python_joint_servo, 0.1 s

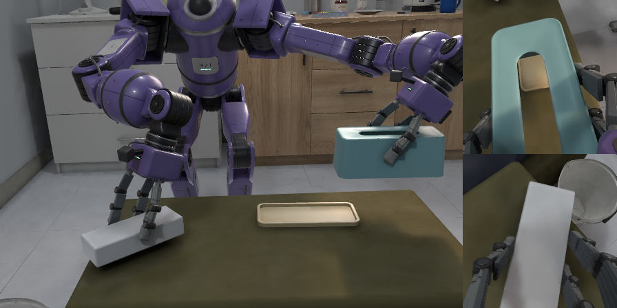R joints 117 41 -64 62 -130 92 98, 858 -117 63, 25 -34 -91, -79 -61 0, 73. L joints 90 75 -17 49 101 -106 85, 726 422 162, -2 -59 -81, -100 3 0, 99. Torso joints 65. Camera 1707 94 512, -94 -1 -34, 0 100 -4
right.servo_j([2.041, 0.709, -1.123, 1.077, -2.268, 1.609, 1.711])
right.gripper.move(0.073)
left.servo_j([1.573, 1.313, -0.304, 0.863, 1.762, -1.845, 1.488])
left.gripper.move(0.099)
torso.move(0.065)

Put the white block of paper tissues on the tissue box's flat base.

right.servo_j([2.058, 0.728, -1.123, 1.171, -2.254, 1.624, 1.659])
right.gripper.move(0.066)
left.servo_j([1.572, 1.313, -0.304, 0.864, 1.762, -1.844, 1.489])
left.gripper.move(0.082)
